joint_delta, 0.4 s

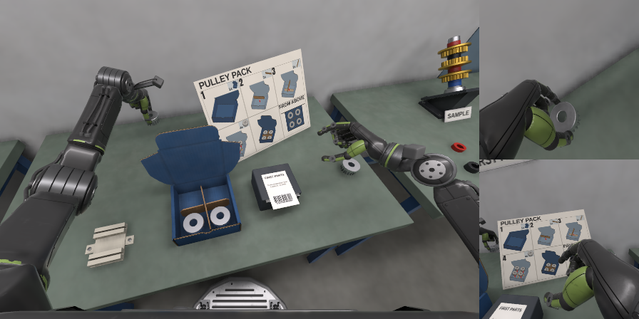R joints -1 53 2 115 92 -37 12, 467 -233 178, 21 77 -60, 94 2 35, 39, tips 15 9 124, 15 84 125, 6 44 74, -10 40 66, -21 39 59. L joints 57 25 -26 57 24 -71 21, 688 335 103, 0 -1 -100, -97 -24 0, 34, tips 15 -13 124, 15 -80 125, 6 -45 63, -10 -42 57, -22 -41 51. Torso joints 437. Base. Head 0 52. Camera 99 -1 580, 62 0 -78, 0 -100 0

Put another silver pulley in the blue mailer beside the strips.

Rt500500500i500500500m500500500r500500500l500500500 L513502502507503480497485t501482497i501517497m500500500r500500500l500499500 B500500500
